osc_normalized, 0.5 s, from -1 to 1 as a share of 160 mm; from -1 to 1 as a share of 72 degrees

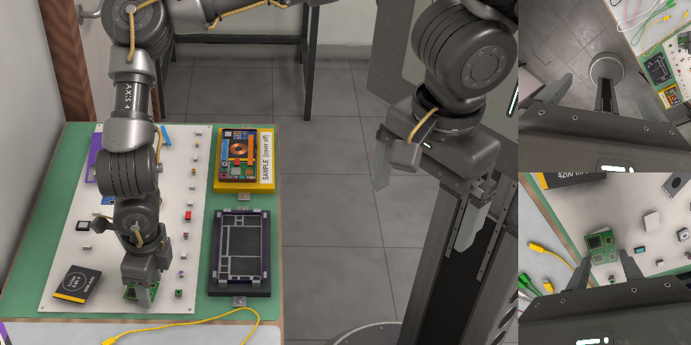R 521 -284 20, 0 0 -100, -76 -66 0, 52. L 368 120 445, 0 0 -100, 0 -100 0, 110. Base. Camera 840 398 957, -48 -57 -67, -77 63 1

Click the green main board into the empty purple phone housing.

[-0.001, 0.001, -0.001, 0.000, 0.000, 0.000, 0.25, 0.000, 0.000, 0.000, 0.000, 0.000, 0.000, -1.00, 0.000, 0.000, 0.000]
